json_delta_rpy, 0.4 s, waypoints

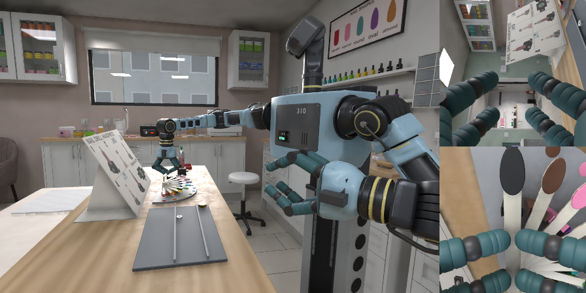R 439 -440 65, 0 0 -100, -87 49 0, 2, tips 19 -9 109, 19 9 109, -19 9 109, -19 -9 109. L 392 263 228, 34 -94 0, 0 0 -100, 24, tips 19 20 131, 19 -20 131, -19 -20 131, -19 20 131. Base. Camera 658 582 336, -42 -90 -13, -91 42 1

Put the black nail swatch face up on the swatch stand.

{"right": {"position": {"x": -0.5, "y": -0.5, "z": -3.7}, "rotation": {"roll": 0.1, "pitch": 0.1, "yaw": -0.1}, "grip": 0.00, "thumb": {"thumb_x": 0.0, "thumb_y": 2.3, "thumb_z": -1.6}, "index": {"index_x": 0.0, "index_y": -3.9, "index_z": -2.8}, "middle": {"middle_x": 0.0, "middle_y": -4.1, "middle_z": -2.8}, "ring": {"ring_x": 0.0, "ring_y": 4.1, "ring_z": -2.8}}, "left": {"position": {"x": 0.2, "y": -0.2, "z": 0.0}, "grip": 0.22, "index": {"index_x": 0.0, "index_y": 0.1, "index_z": 0.1}, "middle": {"middle_x": 0.0, "middle_y": 0.3, "middle_z": -0.1}, "ring": {"ring_x": 0.0, "ring_y": 0.0, "ring_z": -0.1}}, "base": {"forward": 0.1, "left": 0.1, "turn_left": 0.0}}
